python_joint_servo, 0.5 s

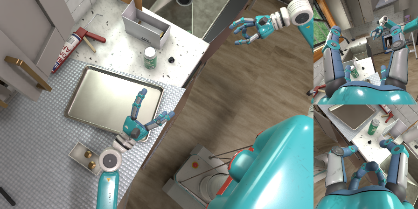R joints 7 63 25 119 -82 78 -83, 416 -382 256, 56 59 -58, 47 -81 -36, 53, tips 0 -33 123, 48 0 123, 0 34 124, 17 0 84. L joints 54 51 -42 103 -23 35 -138, 465 49 339, 3 -99 14, -89 4 46, 126, tips 0 73 123, 73 0 123, 0 -73 123, -73 0 123. Torso joints 527. Camera 314 233 1063, 19 -24 -95, -76 -65 1
right.servo_j([0.119, 1.097, 0.442, 2.073, -1.435, 1.365, -1.445])
right.gripper.move(0.053)
right.move_thumb(0.000, -0.033, 0.123)
right.move_index(0.048, 0.000, 0.123)
right.move_middle(0.000, 0.034, 0.124)
right.move_ring(0.017, 0.000, 0.084)
left.servo_j([0.941, 0.882, -0.741, 1.790, -0.409, 0.603, -2.402])
left.gripper.move(0.126)
left.move_thumb(0.000, 0.073, 0.123)
left.move_index(0.073, 0.000, 0.123)
left.move_middle(0.000, -0.073, 0.123)
left.move_ring(-0.073, 0.000, 0.123)
torso.move(0.527)

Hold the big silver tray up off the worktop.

right.servo_j([0.120, 1.098, 0.442, 2.073, -1.434, 1.366, -1.446])
right.move_middle(0.000, 0.033, 0.124)
left.servo_j([1.133, 0.807, -1.134, 1.734, 0.034, -0.007, -2.551])
